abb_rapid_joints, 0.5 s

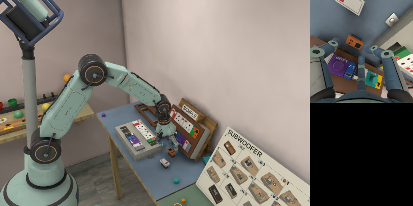R joints 3 22 101 5 37 -109, 509 -18 859, 16 3 -99, -22 98 0, 49, tips 0 -62 146, 16 9 146, -15 9 147. Torso joints 177. Base. Camera 60 -991 1735, 31 80 -51, 93 -38 -2
MoveAbsJ [3.1,21.6,101.3,4.8,37.4,-109.1], vmax, fine, tool0;
g_MoveTo 49.2;
Set_thumb [0.0,-61.8,146.4];
Set_index [15.8,9.0,146.3];
Set_middle [-15.4,9.0,146.8];
Set_torso [177.5];
Set_base [0.0,0.0,0.0];

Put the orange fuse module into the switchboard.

MoveAbsJ [3.2,23.8,102.1,5.7,34.8,-110.0], vmax, fine, tool0;
g_MoveTo 48.5;
Set_thumb [0.0,-61.9,146.4];
Set_index [15.3,8.7,146.1];
Set_middle [-14.9,8.8,146.8];
Set_base [-0.1,-0.1,0.0];
